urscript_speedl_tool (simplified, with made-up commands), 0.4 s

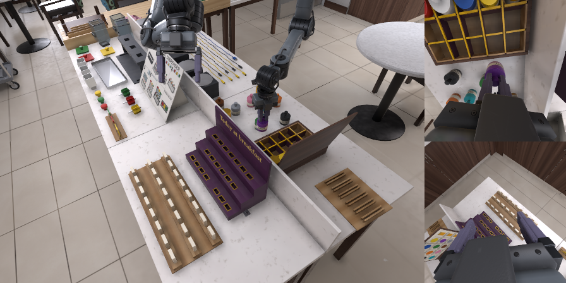R -120 415 633, -5 76 -65, -100 0 8, 94. L 173 771 842, 0 100 1, -98 0 -19, 16. Base. Camera 922, -5 73 68, 100 6 0

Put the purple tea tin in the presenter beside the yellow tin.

right: speedl(in_tool([0.000, 0.000, 0.000, 0.00, 0.00, 0.00]), a=5)
right: rq_move(0)
left: speedl(in_tool([0.207, -0.048, 0.002, -0.01, 0.01, -0.56]), a=5)
left: rq_move(252)
set_base([0.000, 0.000, 0.000])
